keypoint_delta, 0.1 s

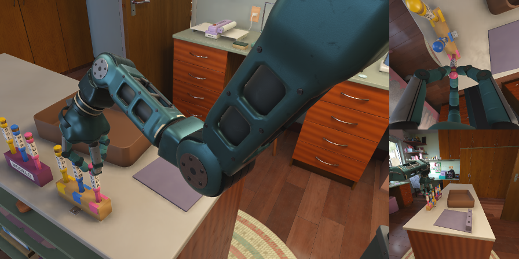R -207 450 492, 0 100 0, 100 0 9, 12, tips 0 -16 152, 12 7 152, -12 7 152. Base. Camera 614, 3 56 83, 100 -6 0

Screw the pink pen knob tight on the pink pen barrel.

R500499500512501510485501489t500509496i489494494m511494494 B500500500
